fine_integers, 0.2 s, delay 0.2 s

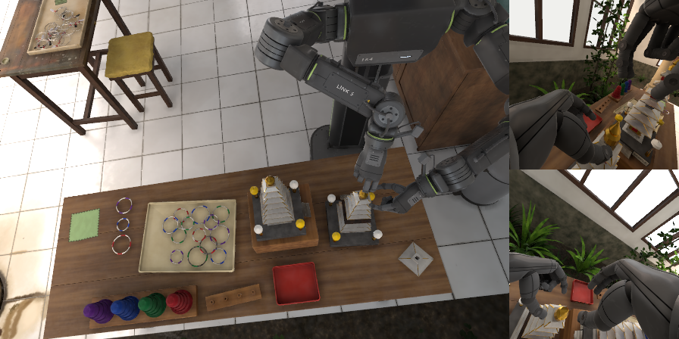R 552 -103 1228, 0 0 -100, 95 -32 0, 34, tips 13 16 105, 20 62 105, 5 63 106, -8 33 56, -18 33 50. L 567 -75 1139, -34 -74 -59, -91 41 1, 29, tips 12 -11 104, 12 -67 106, 5 -37 62, -8 -34 55, -18 -33 50. Base. Camera 896 -281 2073, -41 -14 -90, -3 99 -14
55199,-10343,122777,25450,18361,0,3401,1283,1594,10456,1983,6225,10542,545,6284,10557,-825,3335,5557,-1789,3293,5005,56745,-7484,113903,12370,-19025,6212,2857,1244,-1089,10441,1228,-6747,10551,546,-3663,6241,-845,-3394,5530,-1833,-3291,4989,0,0,0

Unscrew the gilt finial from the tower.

55185,-10310,122785,25452,18365,-3,3405,1295,1577,10457,1976,6213,10565,543,6303,10562,-827,3338,5569,-1766,3295,5075,57463,-7874,114340,9039,-20356,4680,2851,1251,-1042,10426,1230,-6764,10552,546,-3665,6204,-846,-3393,5487,-1814,-3281,4925,0,4,-6
